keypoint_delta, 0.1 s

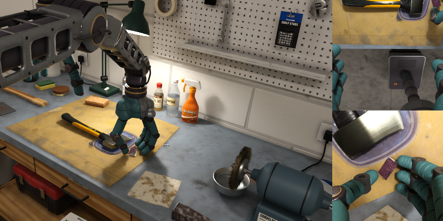R -88 716 1112, -1 100 -1, 89 1 45, 42, tips 0 -37 232, 37 33 235, 0 34 235, -37 34 235. L -378 441 1105, 0 100 0, 83 0 -56, 202, tips 0 120 232, 37 -117 234, 0 -117 234, -37 -117 234. Camera 755, 3 44 90, 100 -6 0

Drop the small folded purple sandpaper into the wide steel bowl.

R500506500504501502496500498t500500500i500500500m500500500r500500500 L500500500500501500500500500
